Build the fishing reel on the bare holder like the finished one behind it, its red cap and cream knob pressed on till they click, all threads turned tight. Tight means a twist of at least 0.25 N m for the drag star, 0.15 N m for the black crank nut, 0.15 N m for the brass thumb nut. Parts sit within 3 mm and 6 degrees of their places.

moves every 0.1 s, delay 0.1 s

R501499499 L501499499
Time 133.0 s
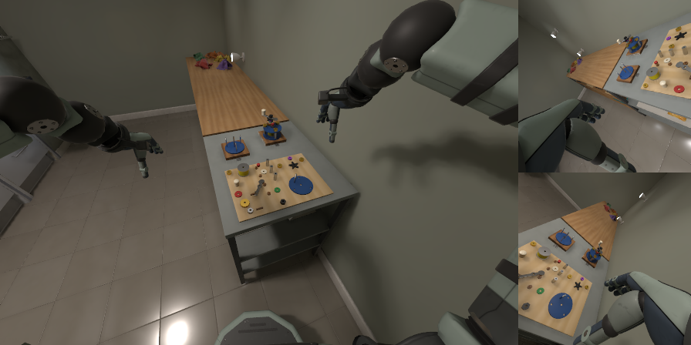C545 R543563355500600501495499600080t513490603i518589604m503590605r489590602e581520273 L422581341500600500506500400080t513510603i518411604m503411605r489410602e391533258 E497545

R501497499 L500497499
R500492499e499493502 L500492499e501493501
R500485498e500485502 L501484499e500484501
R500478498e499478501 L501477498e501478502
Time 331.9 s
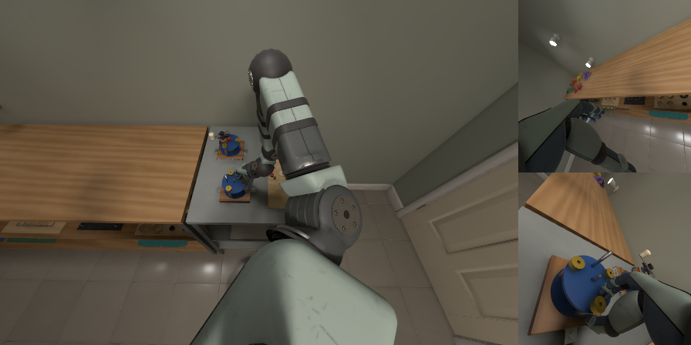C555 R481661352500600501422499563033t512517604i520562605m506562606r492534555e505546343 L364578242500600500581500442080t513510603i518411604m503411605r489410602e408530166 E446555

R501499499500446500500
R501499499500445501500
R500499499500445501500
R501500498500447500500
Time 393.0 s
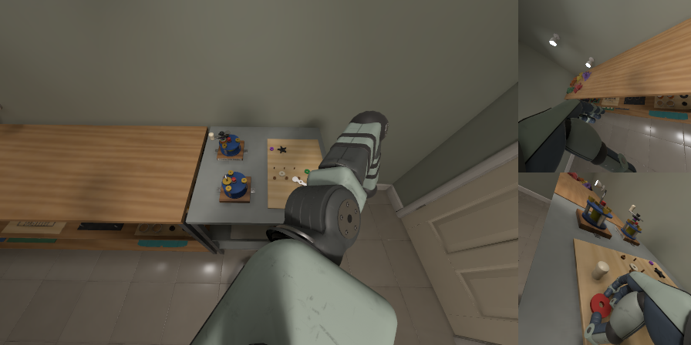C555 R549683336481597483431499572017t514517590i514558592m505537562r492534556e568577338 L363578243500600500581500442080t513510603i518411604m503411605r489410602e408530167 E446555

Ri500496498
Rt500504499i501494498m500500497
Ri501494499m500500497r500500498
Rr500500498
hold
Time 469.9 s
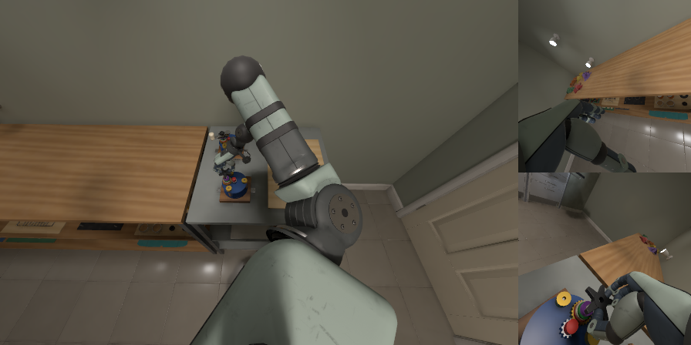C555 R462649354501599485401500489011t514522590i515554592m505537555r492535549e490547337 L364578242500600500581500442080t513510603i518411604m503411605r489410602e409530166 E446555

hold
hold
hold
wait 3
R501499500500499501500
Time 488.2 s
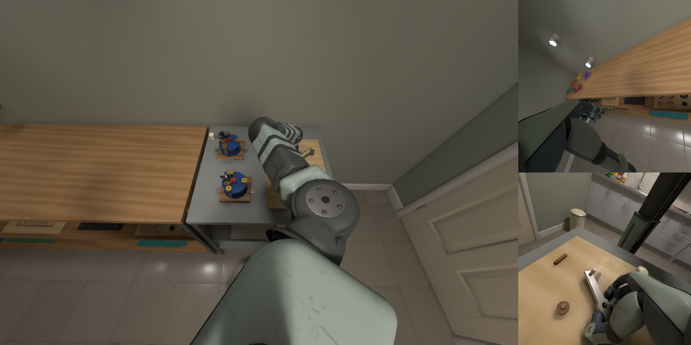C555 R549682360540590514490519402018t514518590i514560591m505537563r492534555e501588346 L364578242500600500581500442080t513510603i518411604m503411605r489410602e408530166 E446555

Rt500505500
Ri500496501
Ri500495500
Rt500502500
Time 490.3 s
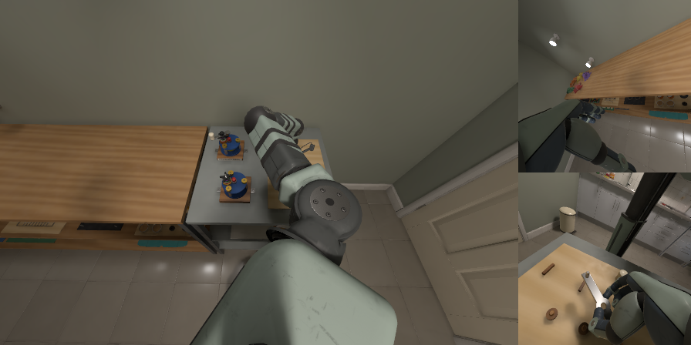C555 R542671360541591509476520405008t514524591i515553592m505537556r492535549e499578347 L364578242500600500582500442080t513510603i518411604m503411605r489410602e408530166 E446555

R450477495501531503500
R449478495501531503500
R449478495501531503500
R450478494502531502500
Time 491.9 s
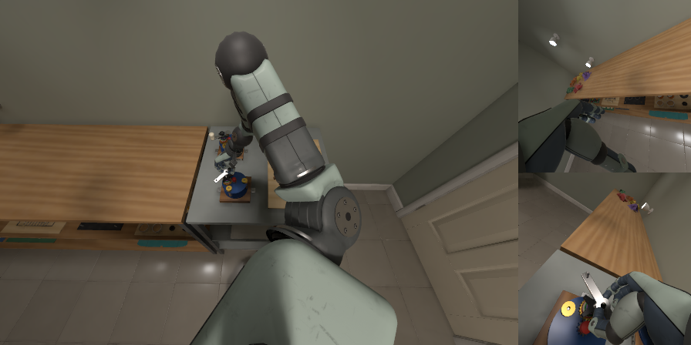C555 R463647351508596475408517535008t514524590i515553592m505537556r492535550e491536331 L364578242500600500582500442080t513510603i518411604m503411605r489410602e409530166 E446555

R501502500
hold
hold
hold
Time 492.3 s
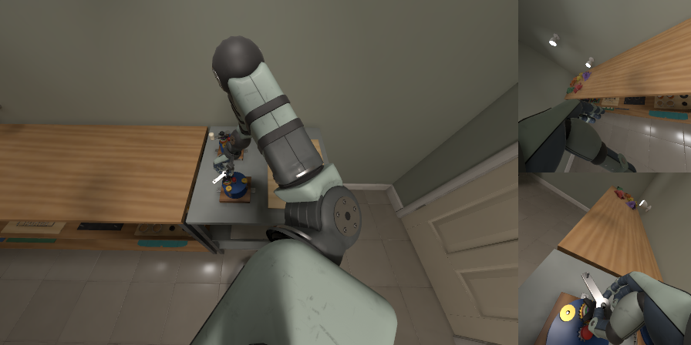C555 R462649351507597475409517537008t514524590i515553592m505537556r492535550e489537331 L364578242500600500581500442080t513510603i518411604m503411605r489410602e409530166 E446555

hold
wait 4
R502499500
hold
hold
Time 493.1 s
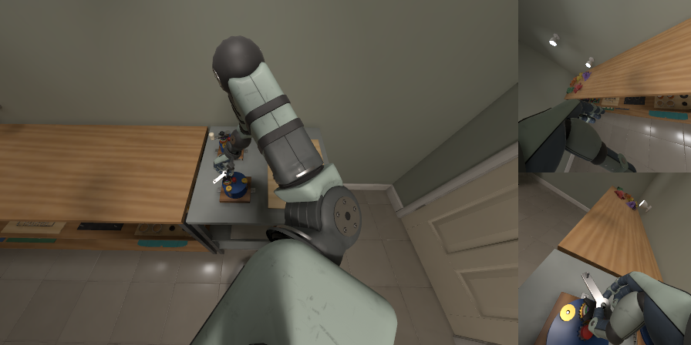C555 R462649351507597475409517537008t514524590i515553592m505537556r492535550e489537331 L364578242500600500581500442080t513510603i518411604m503411605r489410602e409530166 E446555

hold
R501500500498501500500
R501500500496502500500
R500500500494503501500
R500500500492504501500
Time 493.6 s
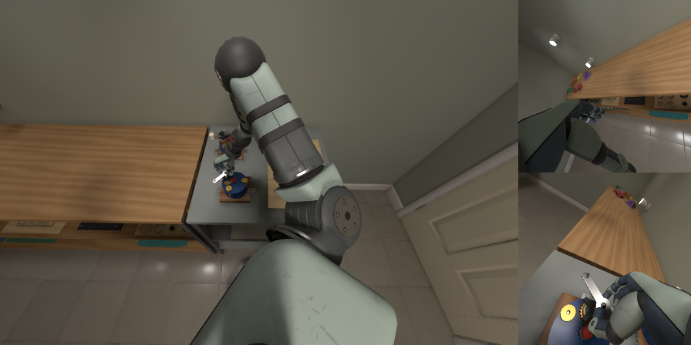C555 R462649351507595471409518538008t514524590i515553592m505537556r492535550e490538332 L364578242500600500581500442080t513510603i518411604m503411605r489410602e409530166 E446555

R501500501491504501500
R501499501490504501500
R501499501490504502500
R501500501491504502500
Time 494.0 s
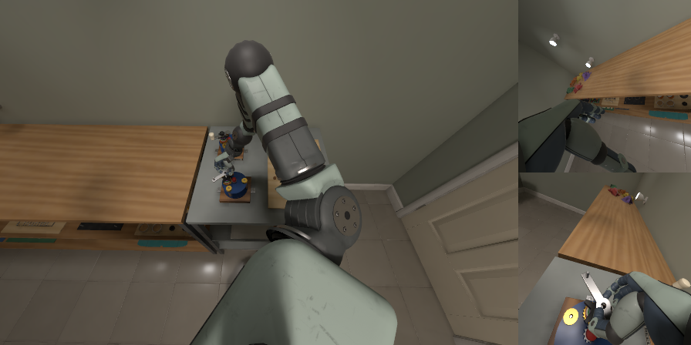C555 R462649351503591458411522540008t514524590i515553592m505537556r492535550e494540335 L364578242500600500581500442080t513510603i518411604m503411605r489410602e409530166 E446555

R501500500493503502500
R500499500495502501500
R500499500497501501500
hold
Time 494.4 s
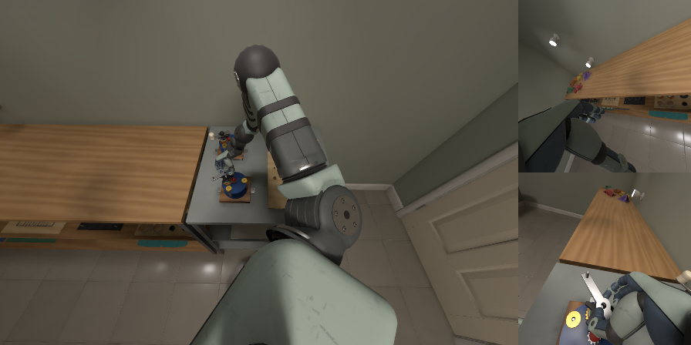C555 R461649351500586450412524541008t514524590i515553592m505537556r492535550e497543339 L364578242500600500581500442080t513510603i518411604m503411605r489410602e408530166 E446555

hold
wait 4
R501501498500500499500
R501502497501500498500
R501503497
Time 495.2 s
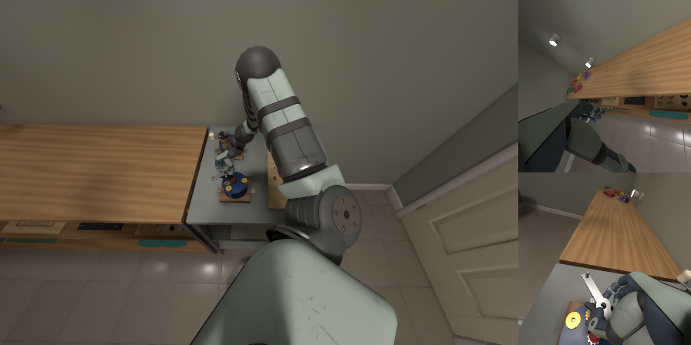C555 R462649351500586449412524542008t514524590i515553592m505537556r492535550e498543339 L364578242500600500581500442080t513510603i518411604m503411605r489410602e409530166 E446555

R500502499
hold
R501500500
hold
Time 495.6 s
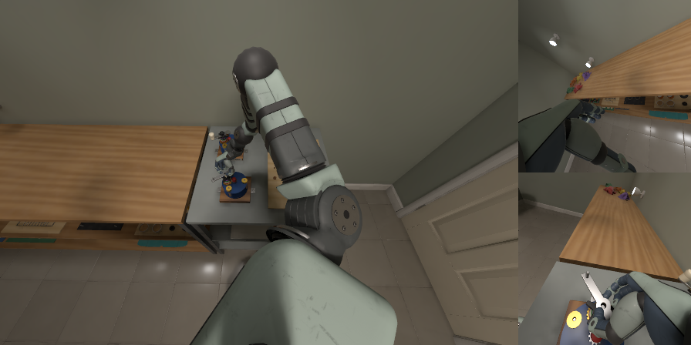C555 R461650351501587450413525542008t514524590i515553592m505537556r492535550e497544339 L364578242500600500581500442080t513510603i518411604m503411605r489410602e409530166 E446555

hold
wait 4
R500499500
R500500500499500501500
R500502499
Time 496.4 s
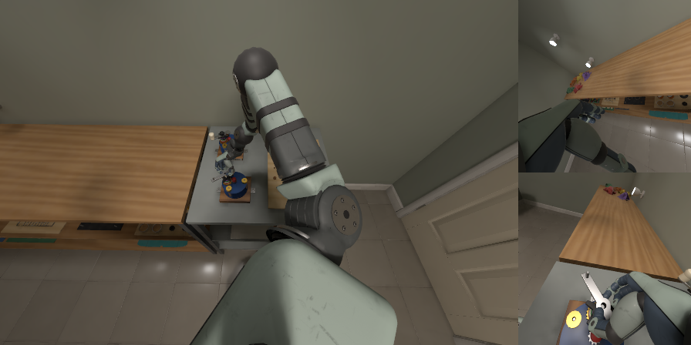C555 R461650351501586450413525542008t514524590i515553592m505537556r492535550e497544339 L364578242500600500581500442080t513510603i518411604m503411605r489410602e409530166 E446555

R501503499500500500500
R500504500
R500504499
R500503499
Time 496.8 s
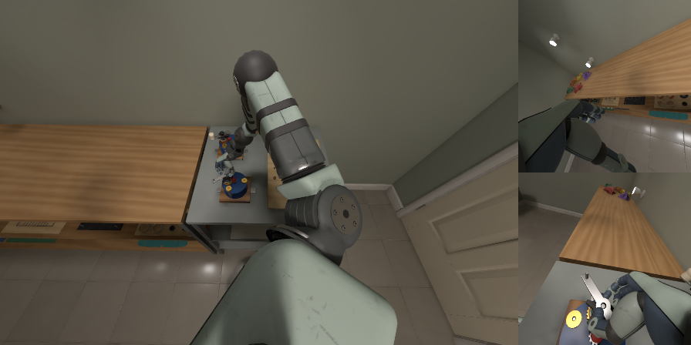C555 R461652351501586449413525542008t514524591i515553592m505537556r492535550e497545340 L364578242500600500581500442080t513510603i518411604m503411605r489410602e408530166 E446555

hold
R501500500
hold
hold
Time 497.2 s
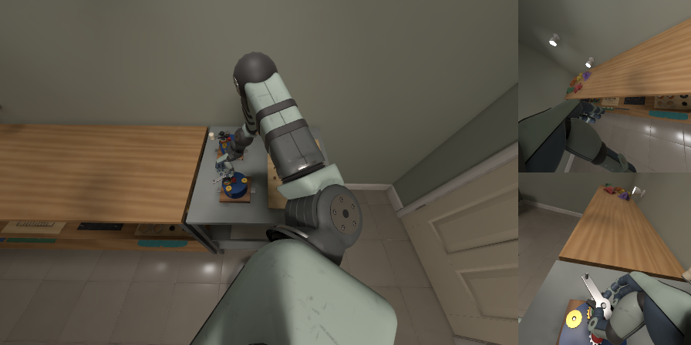C555 R461653351500586449413525542008t514524590i515553592m505537556r492535550e496546340 L364578242500600500581500442080t513510603i518411604m503411605r489410602e408530166 E446555

R500501499
R500503499
R501505500
R501506500
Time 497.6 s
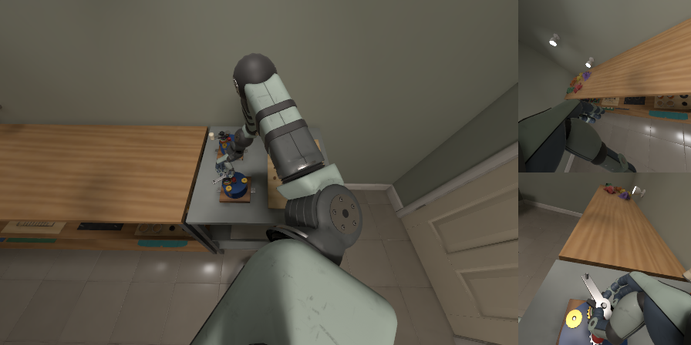C555 R461654351501586449413525542008t514524591i515553592m505537556r492535550e496547340 L364578242500600500581500442080t513510603i518411604m503411605r489410602e408530166 E446555

hold
hold
hold
hold
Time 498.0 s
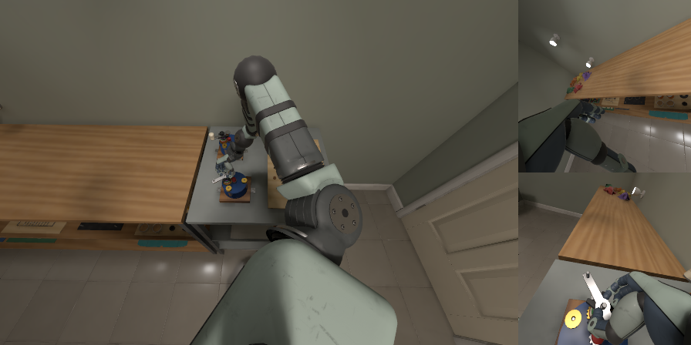C555 R461654352500586450412524542009t515523591i515552590m505537556r492535550e496548341 L363578242500600500581500442080t513510603i518411604m503411605r489410602e408530167 E446555

Rt500502498
Rt500503498i500499500
Rr500500499
Rm500500499
Ri500499501
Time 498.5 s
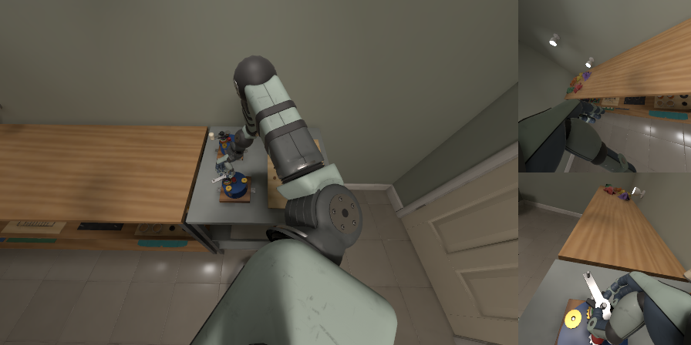C555 R461655352500586450412524542008t515523591i515552590m505537556r492535550e496548341 L363578242500600500581500442080t513510603i518411604m503411605r489410602e408530167 E446555

hold
R501502499500498499500
R501502499500497499500
R501503498499496500500
R501503498499496500500
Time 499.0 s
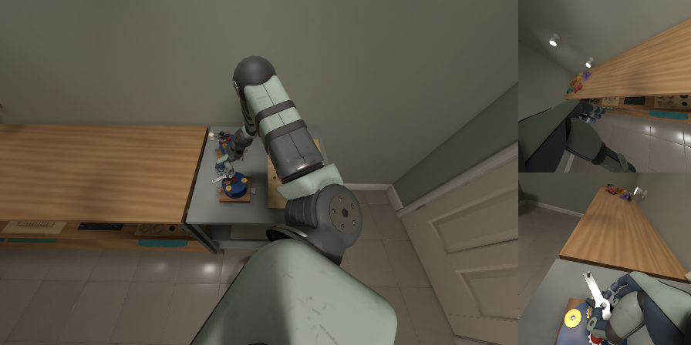C555 R461654352501587450412524540008t515523591i515551590m505537556r492535550e496548341 L363578242500600500581500442080t513510603i518411604m503411605r489410602e408530167 E446555

hold
hold
Rt499502498i500500501
Rt500501499
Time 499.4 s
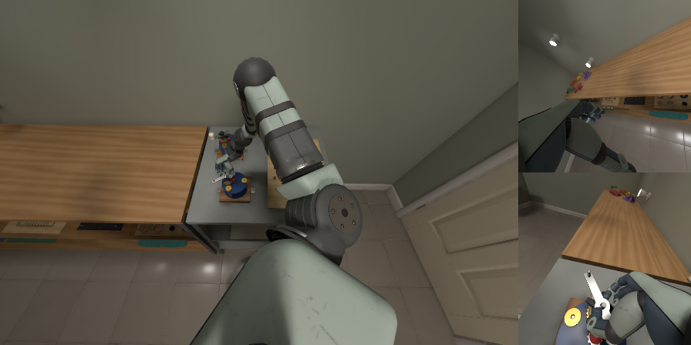C555 R461655352503586450410524537008t516523591i515551590m505537556r492535550e496549341 L363578242500600500581500442080t513510603i518411604m503411605r489410602e408530167 E446555

Rt500499500i500501500
hold
Rt500499500i500502500
Rt499498500
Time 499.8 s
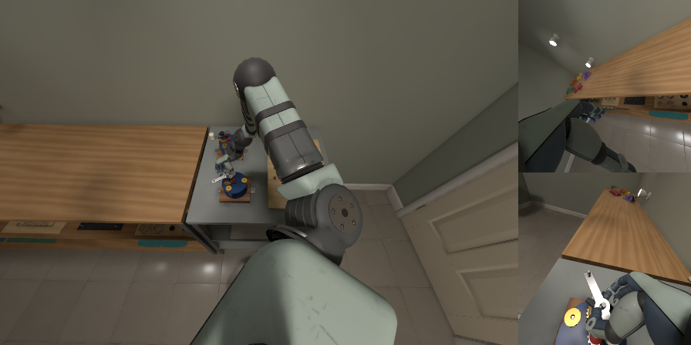C555 R461655352503586450410524537009t516522591i515551589m505537556r492535550e496549341 L364578242500600500581500442080t513510603i518411604m503411605r489410602e408530166 E446555

Rt499496500i499505501
Rt499495500i499506502
Rt499497500i498507502
Rt500500501i499508503
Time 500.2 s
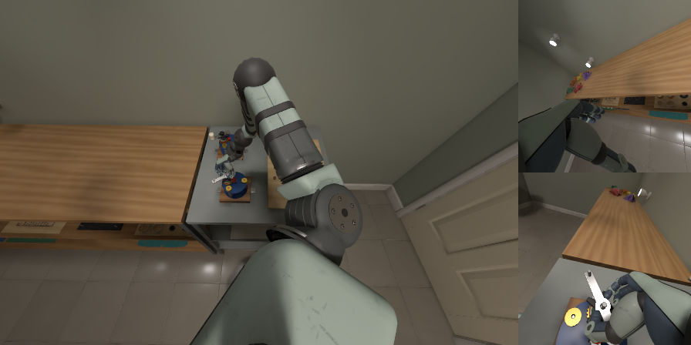C555 R461655351503586449410524537014t516518591i515552588m505537556r492535550e496549341 L364578242500600500581500442080t513510603i518411604m503411605r489410602e408530166 E446555

R501501499t500501500i498508503
Ri498507504
Rt500501500
Ri498506504
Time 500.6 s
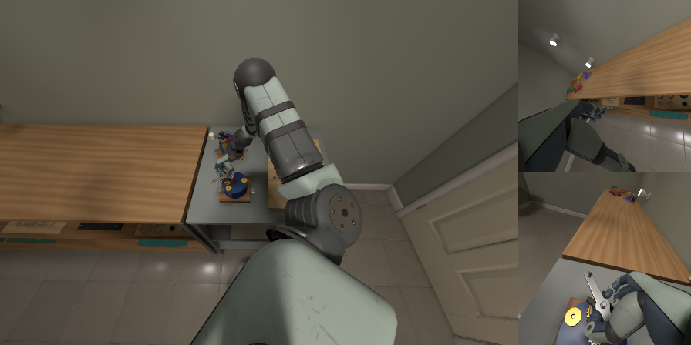C555 R461655352503586450410524537015t515518591i515555589m505537556r492535550e496549341 L363578242500600500581500442080t513510603i518411604m503411605r489410602e408530166 E446555

hold
hold
hold
Rt499504499i499502503m500499507r500499506
Rt499506499i500498502
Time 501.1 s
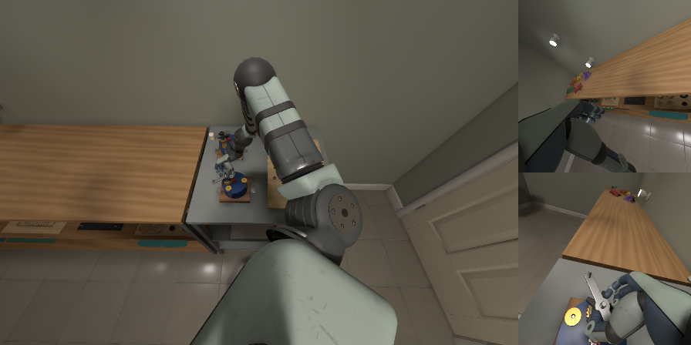C555 R461655352503586450410524537015t515519591i515555590m505537556r492535550e496549341 L363578242500600500581500442080t513510603i518411604m503411605r489410602e408530167 E446555

Ri500498502
Rt500504500i500497502
Rt499499499i500497501
Ri500496501
Ri501496501
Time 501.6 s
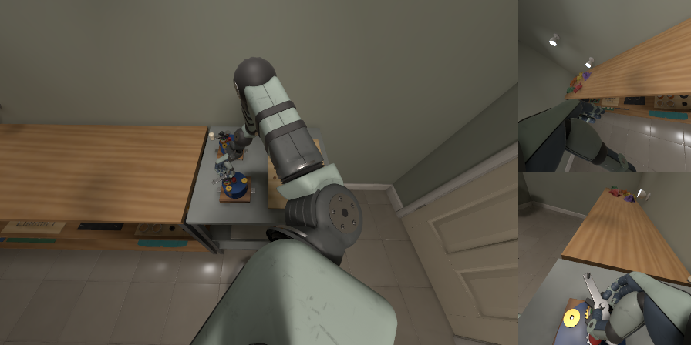C555 R461654352502586450410524537010t515522591i515553591m505536562r492534555e496549341 L364578242500600500581500442080t513510603i518411604m503411605r489410602e408530166 E446555

Ri500496501
Ri500496501
Ri500496501
Rt500502500i500499500
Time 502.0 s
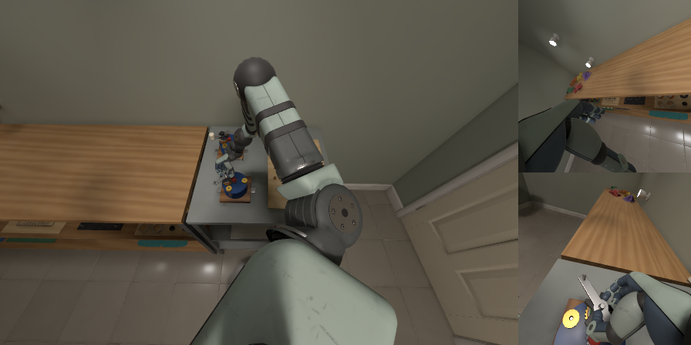C555 R461654352502586450410524537010t514520591i515550591m505536562r492534555e496549341 L364578242500600500581500442080t513510603i518411604m503411605r489410602e409530166 E446555

Rt500503499i500498499m500500498r500500498
Rm500500497
Rr500500497
Rm500500498
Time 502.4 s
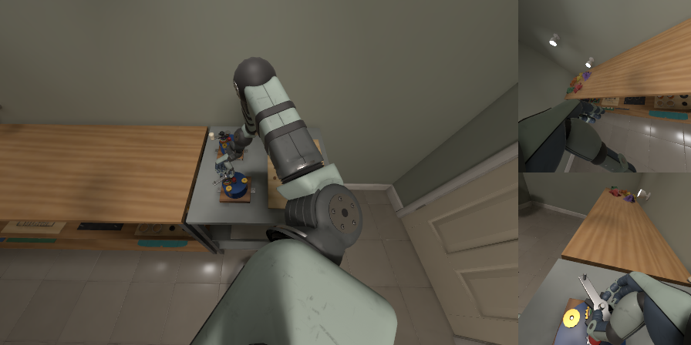C555 R461654352503586450410524537009t514521591i515550591m506536561r492534554e496549341 L364578242500600500581500442080t513510603i518411604m503411605r489410602e409530166 E446555

hold
Rm500500498r500500499
hold
R503503497500498499500
R503503497500497499500
R503503497499497499500
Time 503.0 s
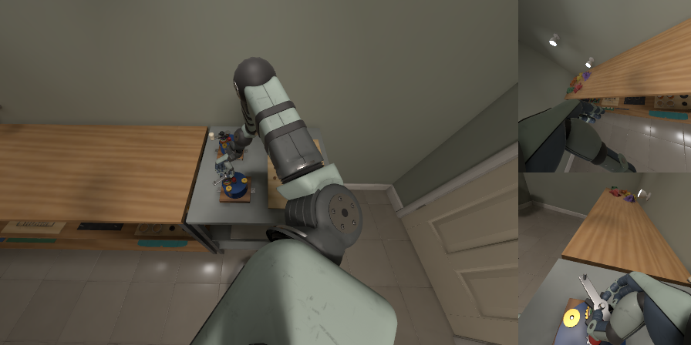C555 R461654352503587450410524536009t514521591i515550591m506536558r492534552e496549341 L364578242500600500581500442080t513510603i518411604m503411605r489410602e409530166 E446555

R502503497499497499500
hold
hold
Rt500501499i500499500
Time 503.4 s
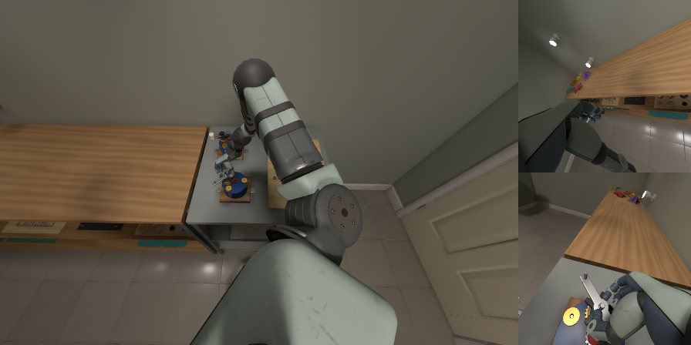C555 R461654352505586450409524533009t514521591i515550591m506536557r492534552e496549341 L364578242500600500581500442080t513510603i518411604m503411605r489410602e408530166 E446555

Rt500501500
Rt500499500i500501500
hold
Rt500498500i500502500
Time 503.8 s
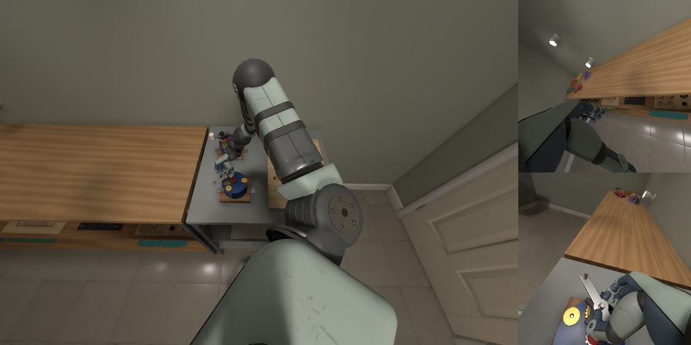C555 R461655352505586450409524533010t515521591i515550590m506536557r492534552e496549341 L364578242500600500581500442080t513510603i518411604m503411605r489410602e408530166 E446555

hold
Rt499496500i499505501
Rt499497500i499506502
R502501497t500499500i499506503
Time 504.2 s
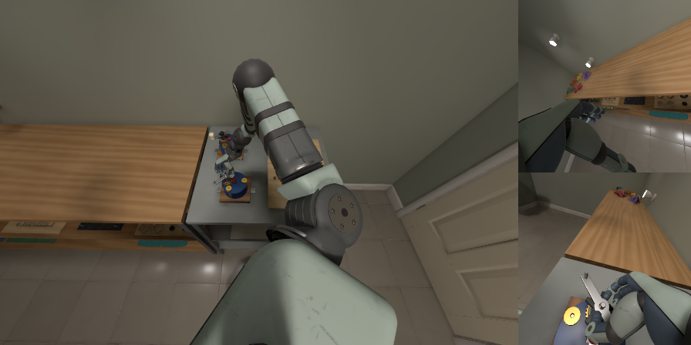C555 R461655352505586450409525532013t514518591i515551589m506536557r492534552e496549341 L364578242500600500581500442080t513510603i518411604m503411605r489410602e408530166 E446555

Rt500502500i499506503
Ri498506503
hold
Ri498507504
hold
Ri498507504
Ri498508504
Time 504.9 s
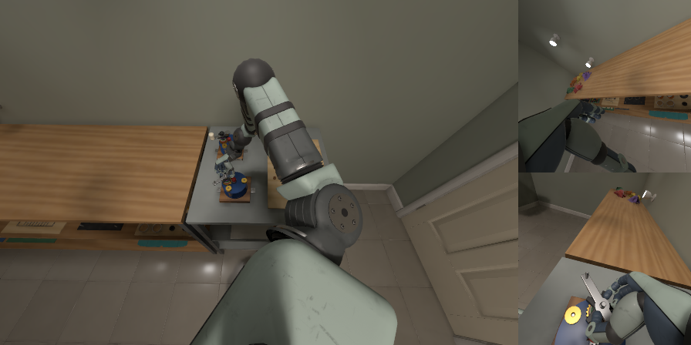C555 R461655352505586450409524533013t514519591i515553590m506536557r492534552e495549341 L363578242500600500581500442080t513510603i518411604m503411605r489410602e408530166 E446555

R500500498
R499498496
R495497492
R490498487
R486500483
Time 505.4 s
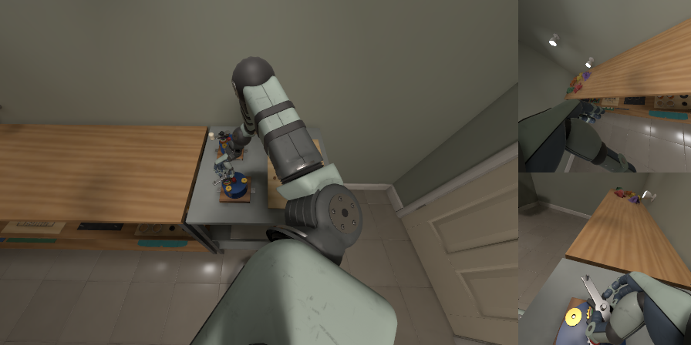C555 R460654351505586450409525533015t514519591i514558592m506536557r492534552e495548340 L363578242500600500581500442080t513510603i518411604m503411605r489410602e408530166 E446555

R485502483i500501500
R488504487t500501500i500499498m500500502r500500502
R491506491i500498498m500500504r500500503
R495506497i500499499
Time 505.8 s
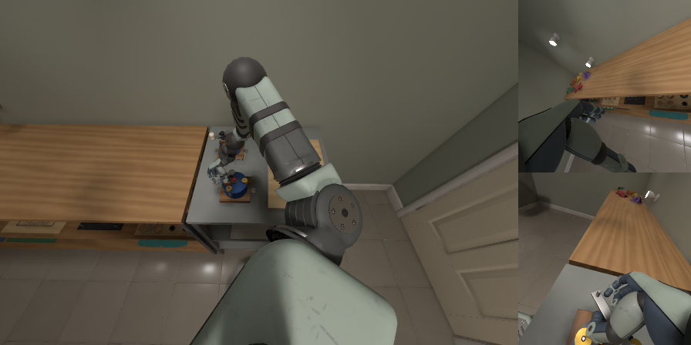C555 R455654345506586450409525532016t514519591i514560593m506536558r492534552e491548338 L364578242500600500581500442080t513510603i518411604m503411605r489410602e409530166 E446555

R496504501m500500503r500500502
R497501502
R498499502
hold
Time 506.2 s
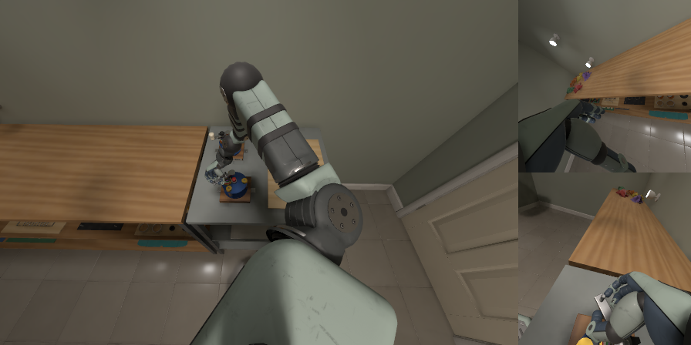C555 R452656344506586449409525532015t514520591i514559592m506536562r492534555e489549338 L364578242500600500581500442080t513510603i518411604m503411605r489410602e409530166 E446555

hold
hold
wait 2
R501496499
R501491499
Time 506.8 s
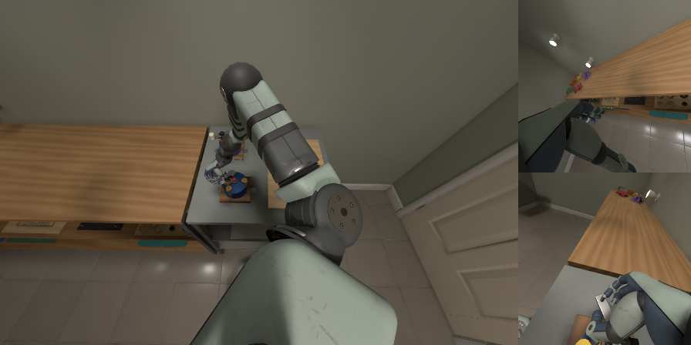C555 R452656345506586449409525532015t514520591i514559592m506536562r492534555e489550338 L364578242500600500581500442080t513510603i518411604m503411605r489410602e409530166 E446555

R501484499
R501479499
R501480499
R501486499
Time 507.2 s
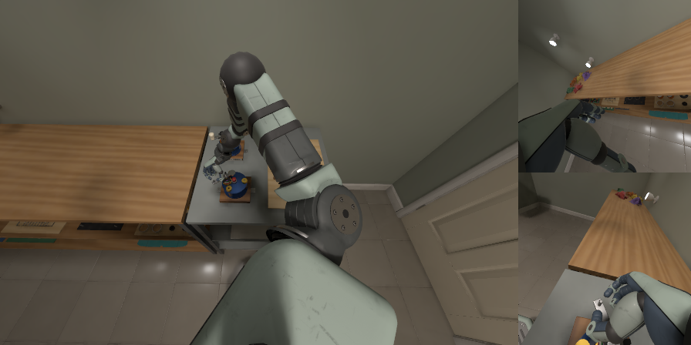C555 R452649345506586450409525532015t514520591i514559592m506536562r492534555e491545336 L364578242500600500581500442080t513510603i518411604m503411605r489410602e409530166 E446555

R501493500
R501497500
hold
hold
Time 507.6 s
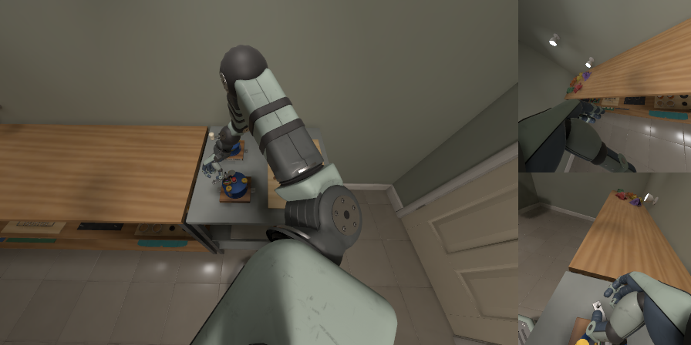C555 R452647345506586450409525532015t514520591i514559592m506536562r492534555e491542335 L364578242500600500581500442080t513510603i518411604m503411605r489410602e409530166 E446555

hold
Rt500498503i500503505m499500504
Rt500490510i501512512m499505519
Rt501479513i501523512m499519535
Rt500475509i503525506m499546537
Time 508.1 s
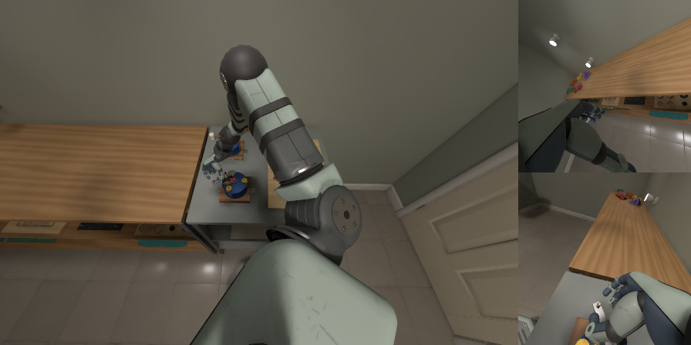C555 R452647345506586449409525532026t514514598i514568601m505537575r492534555e491542335 L364578242500600500581500442080t513510603i518411604m503411605r489410602e409530166 E446555

Rt498480502i505514501m500544522
Ri505507499m502534506
Rm501516500
Rm501507500
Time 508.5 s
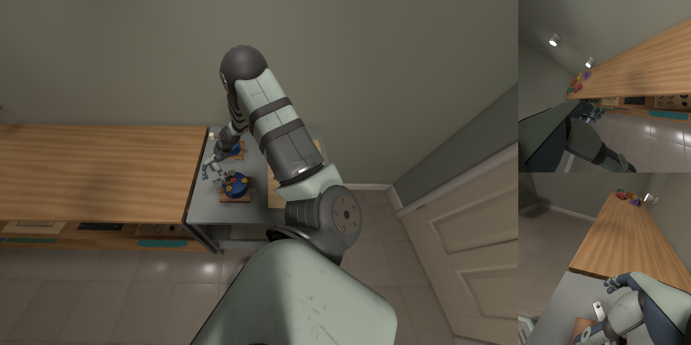C555 R452647345506586449409525532080t513491603i519589604m505585605r492534555e491542335 L364578242500600500581500442080t513510603i518411604m503411605r489410602e409530166 E446555

Rt500499500
hold
Rt500507502i500498501m500499500
R501495499t500511501i500495501m500495500
R501489499t500511501i500492501m500492500
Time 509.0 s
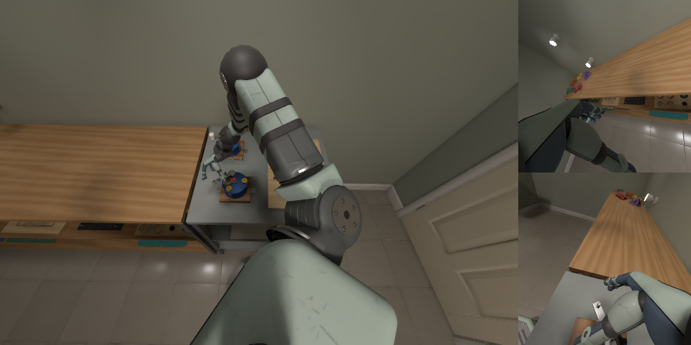C555 R452647345506586449409525532080t512491604i520589604m505589605r492534555e491542335 L364578242500600500581500442080t513510603i518411604m503411605r489410602e409530166 E446555

R505479500501501500500t500510500i500490501m500490500
R513472502502503500500t500509500i500490500m500489500
R527474506503506500500t500510500i500489500m500489500e514476491
R539482508504508500500t500511500i500490500m500489500
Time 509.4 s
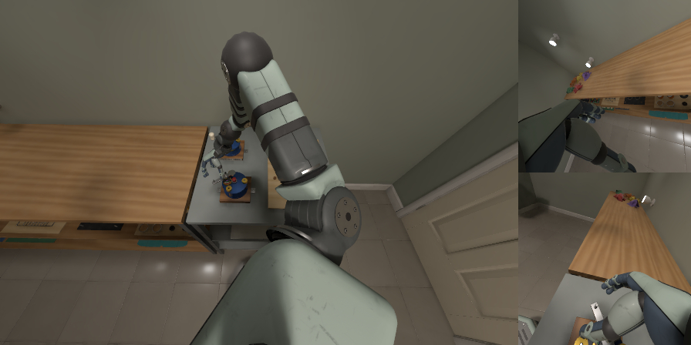C555 R454639345505587451409525535060t513505605i520577606m505578605r492534555e494535332 L364578242500600500581500442080t513510603i518411604m503411605r489410602e409530166 E446555

R548492511505510500500t500505500i500490500m500489500
R552501512506512500500t500504500i500494500m500495500
R554508512506512500500t500503500i500495500m500495500
R554511512506511499500t500503500i500496500m500496500
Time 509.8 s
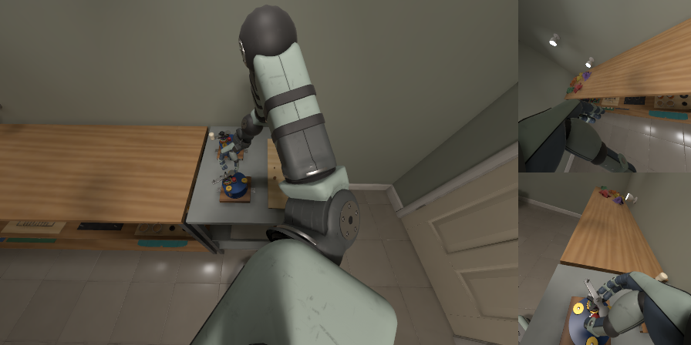C555 R472635350498590457415521549039t513513605i520565606m505566605r492534555e503528332 L364578242500600500581500442080t513510603i518411604m503411605r489410602e408530166 E446555

R553513512507511499500i500498500m500498500
R552514512507511498500t500504499i500497499m500497499r500500498
R551515511506511498500t500501500i500499500m500499500r500500501
R551516511506511498500r500500501
